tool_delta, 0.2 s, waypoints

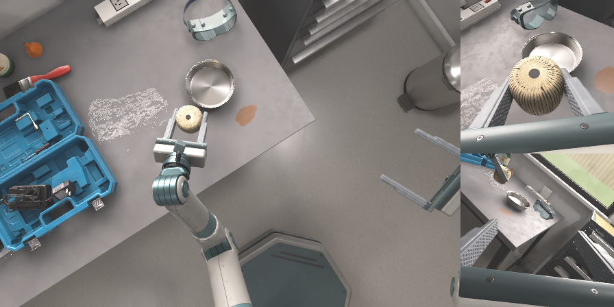R 430 827 55, -82 18 55, 44 -42 79, 128. L -112 933 178, 10 60 79, 99 -1 -12, 71. Camera 1800, 0 100 8, 100 0 0

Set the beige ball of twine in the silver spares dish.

R501499500500500500500 L554527589502500500490
